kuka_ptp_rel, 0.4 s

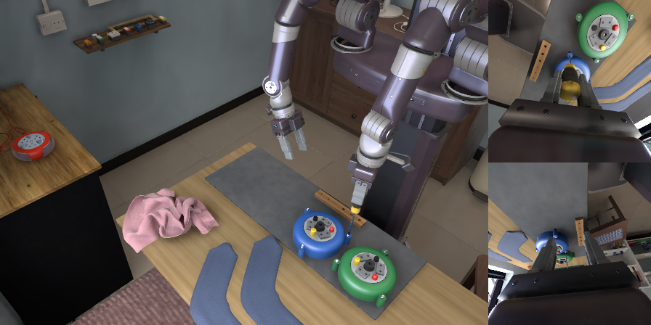R joints 8 25 63 83 65 29 -161, 360 -129 165, -1 45 -89, -100 0 1, 52. L joints -8 28 39 95 1 18 -64, 413 141 214, 1 -1 -100, 94 33 1, 32. Torso joints 870. Base. Camera 1125 474 976, -50 -55 -67, -74 67 0

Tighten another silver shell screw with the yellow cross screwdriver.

L: PTP_REL {A1 0.05, A2 -0.01, A3 0.18, A4 -0.35, A5 -0.73, A6 0.46, A7 -50.79}
L: GRIP(14.7)
